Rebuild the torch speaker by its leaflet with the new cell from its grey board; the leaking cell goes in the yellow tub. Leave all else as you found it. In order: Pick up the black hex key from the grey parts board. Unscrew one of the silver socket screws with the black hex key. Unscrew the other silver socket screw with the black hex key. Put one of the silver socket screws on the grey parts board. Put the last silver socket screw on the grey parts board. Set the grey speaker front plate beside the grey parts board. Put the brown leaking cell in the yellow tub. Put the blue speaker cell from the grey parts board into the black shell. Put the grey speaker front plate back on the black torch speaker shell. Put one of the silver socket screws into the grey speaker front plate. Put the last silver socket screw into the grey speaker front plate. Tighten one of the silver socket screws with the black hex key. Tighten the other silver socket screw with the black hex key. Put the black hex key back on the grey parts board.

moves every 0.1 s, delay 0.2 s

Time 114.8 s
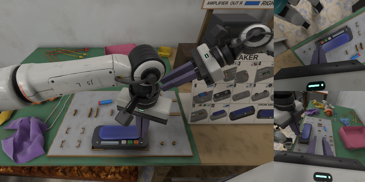C545 R521581338423563505503496600026e627531283 L504605304500600500410500543002e432540283 E481545

L500506500501526500500
L500504500500513500500
L500503500
hold
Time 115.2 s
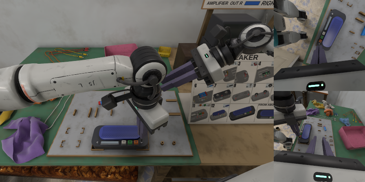C545 R521581338423563505503496600026e627531283 L505606304500600500451500587002e433540283 E481545

L500501500
L500501500501496500500
L500501500500477500500
L499501501500456499500e500506500
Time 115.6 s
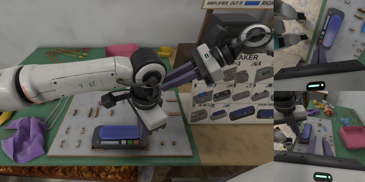C545 R521581338423563505503496600026e627531283 L505606304500600500454500589002e433540283 E481545

L499501501500446499500
L499501501500444500500
L499501501500444500500
L499501500500444500500
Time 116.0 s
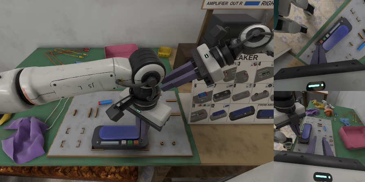C545 R521581338423563505503496600026e627531283 L504606304500600500415500553002e432541283 E481545

L499501500500444500500
L499501500500444500500
L499501500500444500500
L499501500500444500500
